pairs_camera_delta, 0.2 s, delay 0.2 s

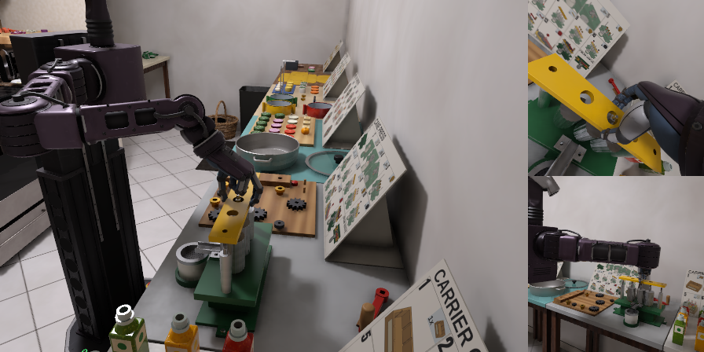R -52 46 759, -2 91 42, 99 8 -13, 44, tips 12 11 105, 19 68 106, 6 68 106, -8 36 47, -18 35 43. Base. Camera 1408, 2 -90 -43

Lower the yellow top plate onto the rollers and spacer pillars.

position x=-1 y=+3 z=+2 grip=-15 thumb thumb_x=+3 thumb_y=+37 thumb_z=-12 index index_x=-2 index_y=-19 index_z=-4 middle middle_x=-1 middle_y=-19 middle_z=-6 ring ring_x=+0 ring_y=+0 ring_z=+0 little little_x=+0 little_y=+0 little_z=+0 | base forward=+0 left=+0 turn_left=+0.0
